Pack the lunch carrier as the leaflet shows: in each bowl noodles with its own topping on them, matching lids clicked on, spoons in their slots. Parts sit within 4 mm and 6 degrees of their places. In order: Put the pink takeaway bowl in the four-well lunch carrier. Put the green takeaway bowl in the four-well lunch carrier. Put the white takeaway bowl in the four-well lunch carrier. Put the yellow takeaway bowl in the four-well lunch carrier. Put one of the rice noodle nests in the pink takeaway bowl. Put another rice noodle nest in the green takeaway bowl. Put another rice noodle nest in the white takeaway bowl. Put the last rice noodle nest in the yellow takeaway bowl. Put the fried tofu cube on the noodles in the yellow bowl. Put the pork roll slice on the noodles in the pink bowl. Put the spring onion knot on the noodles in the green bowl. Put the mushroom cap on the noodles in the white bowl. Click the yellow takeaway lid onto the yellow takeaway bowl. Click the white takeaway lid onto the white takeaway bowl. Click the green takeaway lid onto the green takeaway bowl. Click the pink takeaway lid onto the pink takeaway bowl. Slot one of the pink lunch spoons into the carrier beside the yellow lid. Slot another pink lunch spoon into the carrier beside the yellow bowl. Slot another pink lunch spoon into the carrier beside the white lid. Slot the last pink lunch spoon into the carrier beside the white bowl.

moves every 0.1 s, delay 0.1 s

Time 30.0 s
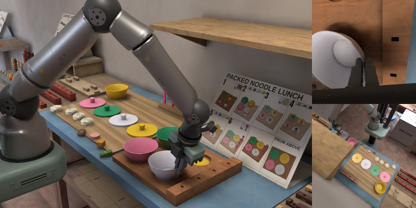C522 R513652490481595523560530426004e464528480

R500501500
R501501500500500500500
hold
hold
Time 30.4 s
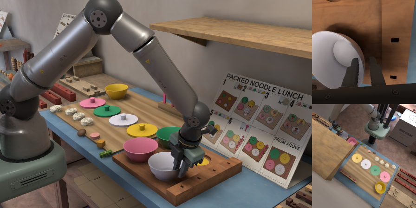C522 R513652490481595524559531426018e465529480

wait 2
R502490497
R503479496
R502473502
R499473512
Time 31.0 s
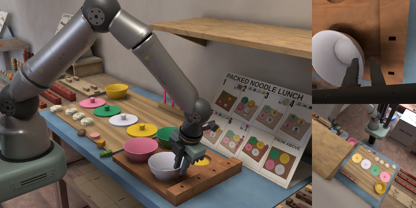C522 R514646489481595524559530425018e461525481

R492478528
R486485542500501500504
R483492550
R481496552500502500500
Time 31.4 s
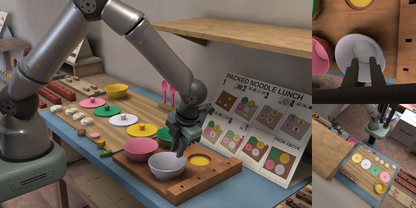C522 R510638503482595524559530425022e455518489

R481498552500503500500
R481498552500503500500
R481499551500503500500
R481499552500503500500
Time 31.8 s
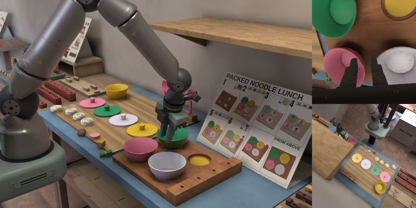C522 R502637527483596524556530422022e451515499

R482499552500503500500
R481499551500503500500
R481500551500503500500
R482500552500503500500
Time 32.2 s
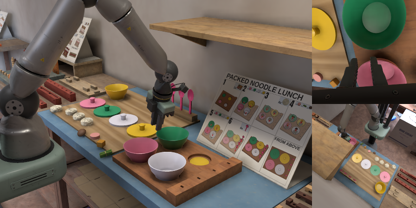C522 R493636549484596525552529420022e448514509

R482499552500504500500
R481499551500504500500
R481500551500503500500
R482500552500503499500
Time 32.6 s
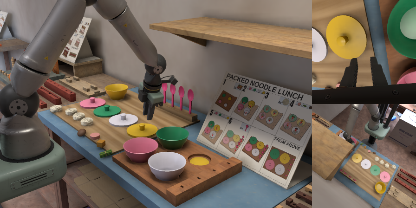C522 R485636573485596525547529417022e445515520

R482499552500503499500
R481499551500503500500
R481500551500504500500
R481499552500504500500
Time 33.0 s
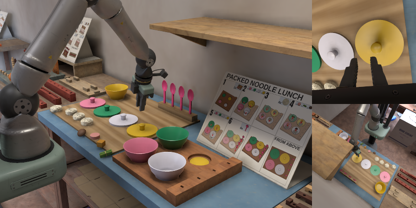C522 R477636596487596525543528414022e442518533

R482499552500503500500
R482500552500503500500
R481500551500503499500
R482499551500503499500
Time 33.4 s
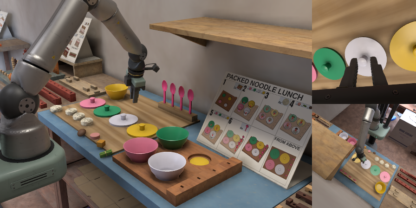C522 R469636619488596525539528412022e437523546

R482499552500504500500
R482500552500504500500
R481500552500503499500
R481500551500503499500
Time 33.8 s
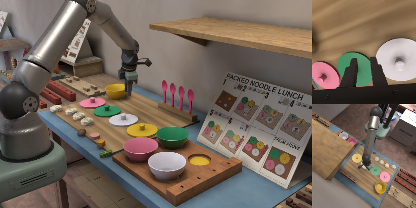C522 R461635642490596525534527410022e432532560

R481502551
R482504551501502500500
R483507550
R484510546500501500500
